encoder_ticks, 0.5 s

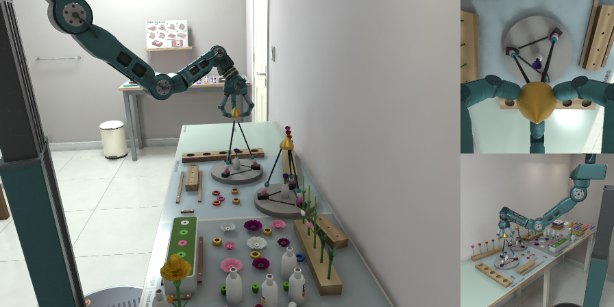R joints -14 40 75 -34 -91 -129, 614 71 246, 0 -1 -100, -71 70 -1, 42, tips 0 -30 136, 25 15 136, -25 14 135. Torso joints 800. Base. Camera 115 -1187 620, 33 87 -36, 93 -36 -3
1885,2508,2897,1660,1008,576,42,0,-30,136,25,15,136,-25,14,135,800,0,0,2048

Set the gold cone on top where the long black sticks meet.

1878,2490,2842,1644,1063,616,27,0,-28,135,23,13,135,-23,13,135,800,0,0,2048
